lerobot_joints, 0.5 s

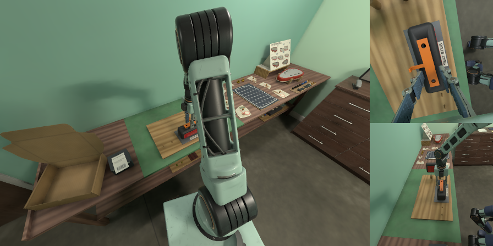R joints -6 31 -16 106 12 44 58, 502 -59 120, 0 0 -100, -96 -26 0, 43. Torso joints 245. Base. Camera -4 114 698, 65 -18 -74, -27 -96 0
{"j1.pos": -5.6, "j2.pos": 31.1, "j3.pos": -16.0, "j4.pos": 106.4, "j5.pos": 11.8, "j6.pos": 44.1, "j7.pos": 57.9, "grip.pos": 31, "t1.pos": 244.7, "forward.pos": 0.0, "left.pos": 0.0, "turn_left.pos": 0.0}

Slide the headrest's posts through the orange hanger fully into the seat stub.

{"j1.pos": -6.1, "j2.pos": 29.2, "j3.pos": -17.8, "j4.pos": 104.3, "j5.pos": 11.5, "j6.pos": 48.3, "j7.pos": 61.3, "grip.pos": 50, "t1.pos": 244.7, "forward.pos": -0.2, "left.pos": 0.0, "turn_left.pos": 0.0}
